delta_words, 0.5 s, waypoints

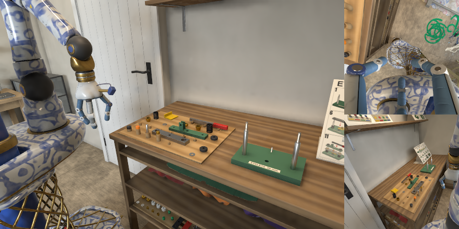R -295 284 675, 0 100 -1, -71 -1 -70, 57, tips 0 -44 147, 28 16 147, -28 16 147. Base. Camera 464, -2 38 93, 100 6 0

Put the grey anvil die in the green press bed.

R right 23 down 42 away 111 ccw 29 close 44t500525495i477486491m523486491
